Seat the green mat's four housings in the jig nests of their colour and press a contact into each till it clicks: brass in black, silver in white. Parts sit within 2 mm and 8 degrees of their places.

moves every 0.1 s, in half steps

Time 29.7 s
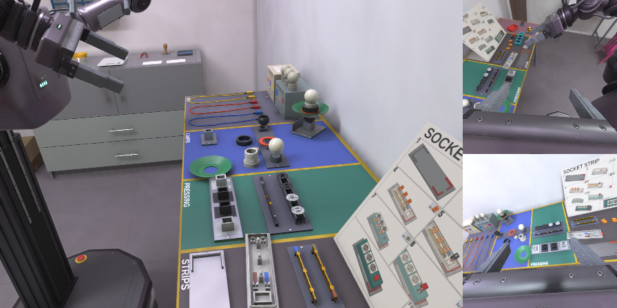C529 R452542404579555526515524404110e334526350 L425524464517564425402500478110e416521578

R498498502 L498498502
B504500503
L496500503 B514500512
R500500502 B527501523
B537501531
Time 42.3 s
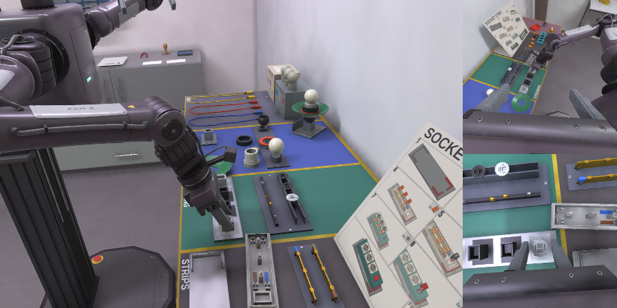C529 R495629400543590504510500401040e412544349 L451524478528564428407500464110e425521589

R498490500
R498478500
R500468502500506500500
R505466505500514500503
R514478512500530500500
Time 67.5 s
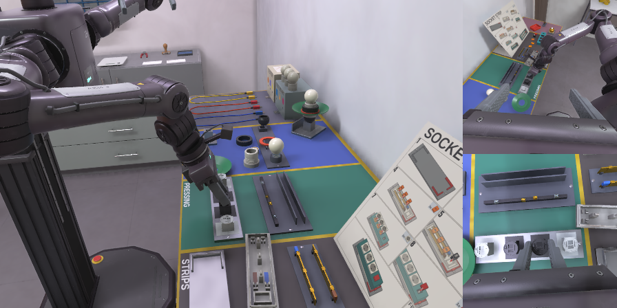C529 R493623415542590505511500401029e422541352 L451524478528564428407500464110e425521589

R496498501
hold
hold
R498502502500500502500e511492504
R498504502
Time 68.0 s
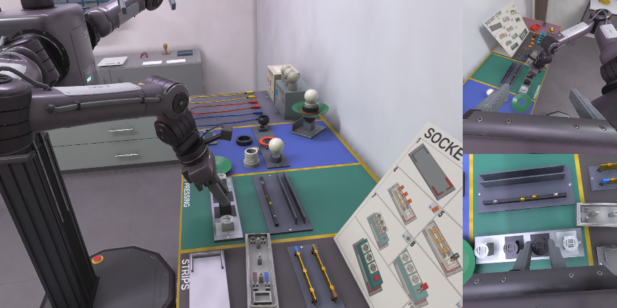C529 R493624415542591505510501401029e423541352 L451524478528564428407500464110e425521589

R498508500
R496512501498500500500
R496514501
R498516502
R498514502
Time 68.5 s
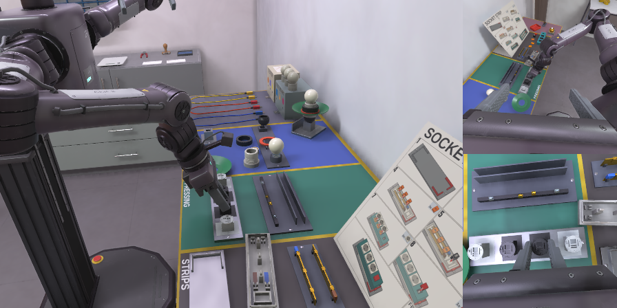C529 R493628415542591504510500401029e424541353 L451524478528564428407500464110e425521589

R498510500
R498504500
hold
hold
R498500500500500500511
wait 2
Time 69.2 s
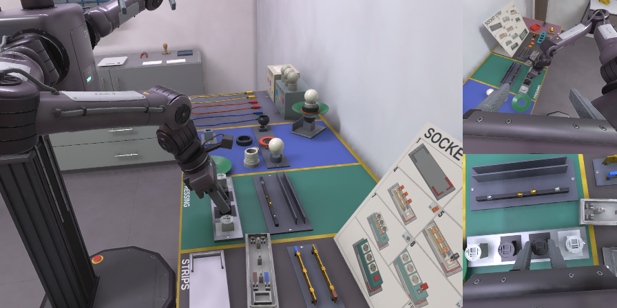C529 R493629415542591505510500401029e424541353 L451524478528564428407500464110e425521589

hold
hold
hold
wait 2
R498488502
R498478500
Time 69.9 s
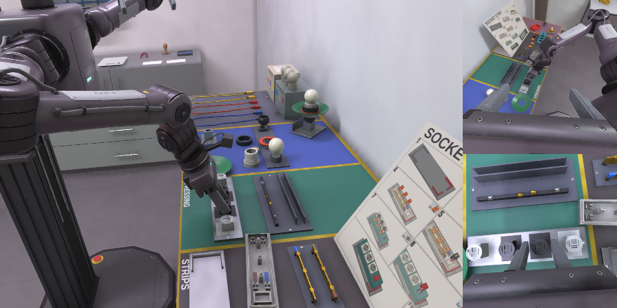C529 R493628415542591505510500401040e424541353 L451524478528564428407500464110e425521589

R502468500500500502500
R510466498499500506481
R527478494498500512500
R549490486497500521500
R570498479497500531500e583466550
